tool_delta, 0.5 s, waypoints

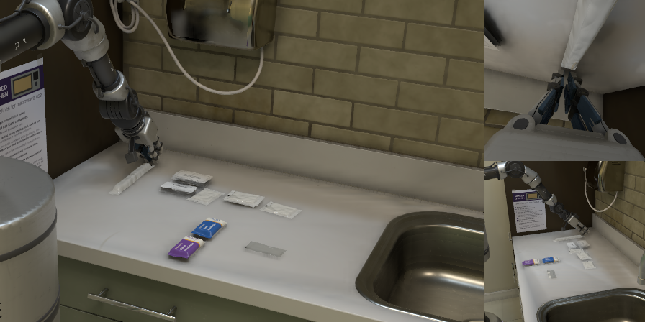R -192 737 1922, 24 70 67, -94 0 33, 9. Camera 768, 2 36 93, 100 -5 0

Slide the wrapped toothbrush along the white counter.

R543494454494511493501
